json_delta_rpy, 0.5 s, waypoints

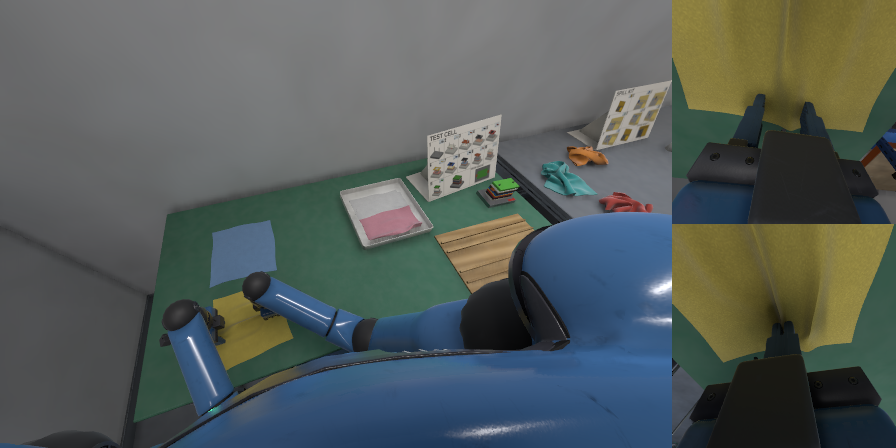R 359 114 814, 0 0 -100, 100 0 0, 3. L 341 300 813, 0 1 -100, -100 0 0, 48. Base. Head -17 54. Camera 97 -22 1613, 56 -17 -81, -30 -95 0

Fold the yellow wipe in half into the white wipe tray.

{"right": {"position": {"x": 1.3, "y": 0.4, "z": -0.5}, "grip": 0.05}, "left": {"position": {"x": 1.6, "y": 0.4, "z": -0.5}, "rotation": {"roll": -0.5, "pitch": 0.1, "yaw": 0.0}, "grip": 0.46}, "base": {"forward": 0.0, "left": 0.1, "turn_left": 0.0}, "head": {"pan": -0.1, "tilt": 0.0}}
